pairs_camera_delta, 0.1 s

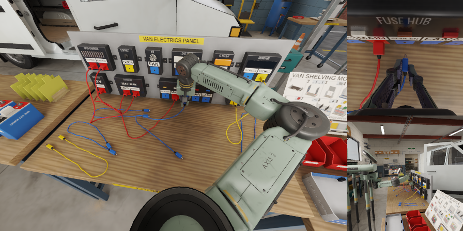R 62 -73 697, 4 47 88, 99 10 -9, 13. Base. Head 8 46. Camera 530, 0 -70 -72

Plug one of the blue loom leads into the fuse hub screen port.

position x=-1 y=+1 z=+2 rotation rx=+0.1 ry=+0.1 rz=+0.0 grip=-13
